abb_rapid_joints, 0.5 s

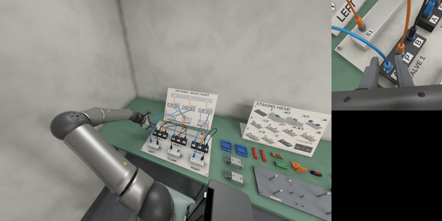R joints 1 56 -59 109 5 36 90, 279 -440 89, -51 -45 -74, -66 75 0, 24. Torso joints 506. Base. Head -67 39. Camera -34 72 729, 31 -71 -63, -92 -40 0
MoveAbsJ [1.2,56.2,-58.6,109.3,4.7,36.4,90.1], vmax, fine, tool0;
g_MoveTo 24.4;
Set_torso [506.3];
Set_base [0.0,0.0,0.0];
Set_head [-66.5,39.0];

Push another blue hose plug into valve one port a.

MoveAbsJ [1.3,55.6,-59.1,109.4,4.4,36.7,89.6], vmax, fine, tool0;
g_MoveTo 6.4;
Set_base [-0.3,0.0,0.0];
